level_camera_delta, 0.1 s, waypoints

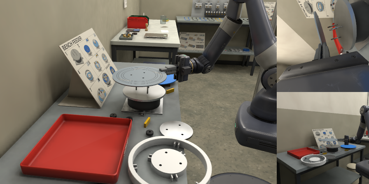R 107 329 911, -91 2 -42, 2 100 1, 4. Camera 479, 1 42 91, 100 -1 0

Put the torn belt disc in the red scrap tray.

R455492444503493494497
